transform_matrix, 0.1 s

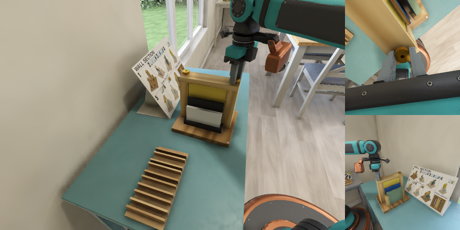R 436 -287 261, 0 0 -100, -40 -91 0, 26. Camera 396 282 581, 36 -65 -67, -90 -42 -7
matrix: 0.915 -0.404 -0.004 0.436 -0.404 -0.915 -0.002 -0.287 -0.003 0.004 -1.000 0.261; gripper: 0.026

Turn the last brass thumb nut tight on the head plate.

matrix: 0.906 -0.424 0.000 0.437 -0.424 -0.906 -0.005 -0.286 0.002 0.004 -1.000 0.262; gripper: 0.018
